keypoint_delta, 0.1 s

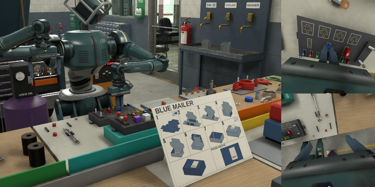R -431 306 1320, 0 100 -1, -84 0 -54, 110. L -113 529 1487, 1 100 0, -84 0 -54, 8. Base. Camera 1431, 0 29 96, 100 0 0

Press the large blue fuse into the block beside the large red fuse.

R500500500 L500500500491500494509500506 B500500500
